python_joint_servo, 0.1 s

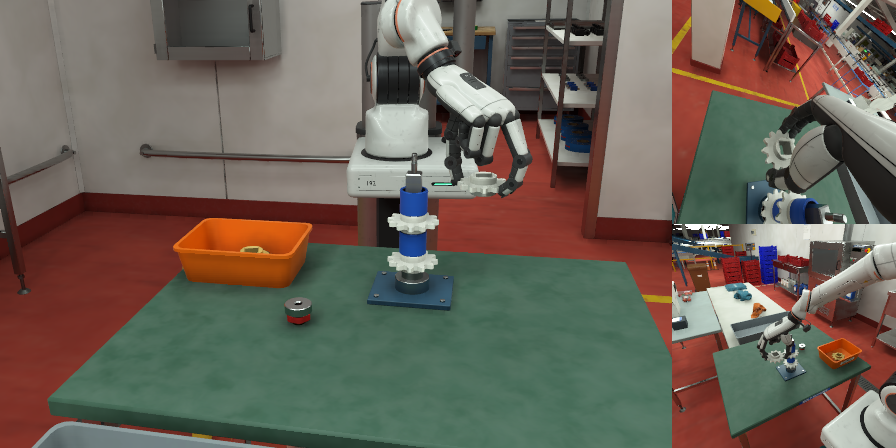R joints -5 0 125 36 46 -97, 518 156 196, 1 1 -100, 57 82 1, 72, tips 21 20 177, 33 113 178, 9 114 178, -14 61 79, -31 60 72. Torso joints 577. Base. Camera 1603 39 517, -93 -11 -35, -11 99 -2
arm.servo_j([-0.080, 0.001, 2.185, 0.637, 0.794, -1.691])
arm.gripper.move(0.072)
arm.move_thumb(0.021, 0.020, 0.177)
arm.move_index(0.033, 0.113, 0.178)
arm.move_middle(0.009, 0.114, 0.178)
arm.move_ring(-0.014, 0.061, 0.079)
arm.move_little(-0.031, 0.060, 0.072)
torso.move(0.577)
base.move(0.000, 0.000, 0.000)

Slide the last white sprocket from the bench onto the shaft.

arm.servo_j([-0.021, -0.037, 2.095, 0.484, 0.947, -1.635])
arm.gripper.move(0.058)
arm.move_thumb(0.023, 0.045, 0.173)
arm.move_index(0.032, 0.099, 0.176)
arm.move_middle(0.008, 0.101, 0.175)
arm.move_ring(-0.014, 0.062, 0.079)
arm.move_little(-0.031, 0.060, 0.073)
